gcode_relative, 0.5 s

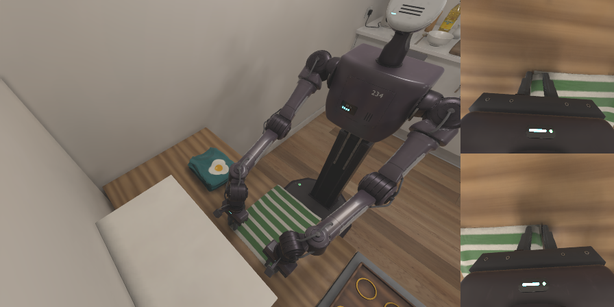R 681 -113 815, 19 7 -98, 0 -100 -7, 22. L 685 107 815, 20 -9 -98, -3 -100 9, 23. Base. Camera 931 190 1725, -42 -51 -75, -75 66 -3

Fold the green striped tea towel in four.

T1 G91 G1 X0.0 Y3.9 Z0.0 A-0.2 B0.0 C0.0 S12.6
T2 G91 G1 X0.2 Y-3.4 Z-0.5 A-0.5 B0.2 C-0.1 S12.5
